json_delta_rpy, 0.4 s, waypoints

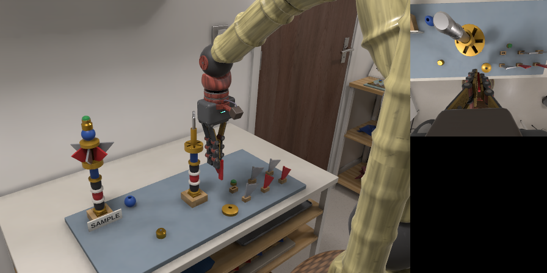R 510 15 979, -2 -1 -100, 7 -100 1, 4. Base. Camera -172 520 1471, 74 -51 -44, -56 -83 1

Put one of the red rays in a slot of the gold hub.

{"arm": {"position": {"x": 35.4, "y": 67.7, "z": 51.9}, "rotation": {"roll": 0.4, "pitch": -0.1, "yaw": 49.9}, "grip": 0.00}, "base": {"forward": -0.2, "left": 0.1, "turn_left": 0.0}}
